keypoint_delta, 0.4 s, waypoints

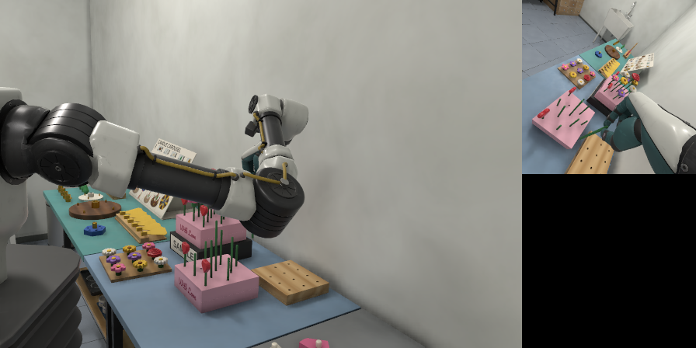R -4 286 1092, 1 100 0, -65 0 76, 0, tips 15 36 123, 16 54 125, 6 44 69, -10 41 61, -21 40 55. Base. Camera 587, 1 22 98, 100 -5 0

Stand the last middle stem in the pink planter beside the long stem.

R389431519499500495497500505t500502499i500498499m500500500r500500500l501500500 B500500500
